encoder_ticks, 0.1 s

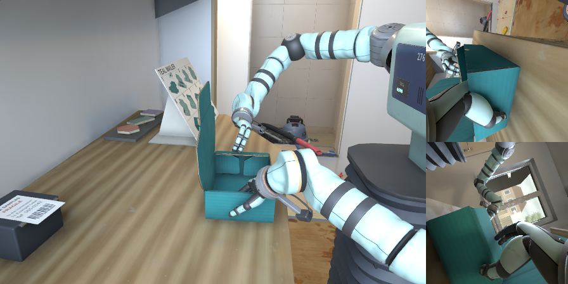R joints 80 57 -104 94 18 39 12, 476 -66 79, 30 60 -75, -21 80 55, 53, tips 12 7 104, 17 73 105, 3 72 105. L joints 19 39 -28 117 58 -63 -40, 469 145 21, 67 8 -74, -6 100 6, 4, tips 10 -29 104, 14 -45 103, 3 -45 105. Torso joints 275. Base. Camera 446 764 416, 11 -93 -35, -99 -12 0
2953,2701,868,3118,2256,2492,2188,53,12,7,104,17,73,105,3,72,105,2265,2491,1731,3375,2704,1336,1588,4,10,-29,104,14,-45,103,3,-45,105,275,0,0,2048

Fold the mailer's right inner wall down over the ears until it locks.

2980,2706,863,3174,2292,2351,2213,54,12,8,104,18,75,105,3,72,105,2253,2487,1730,3361,2688,1373,1552,0,16,-57,90,16,-33,97,4,-35,100,274,0,0,2048
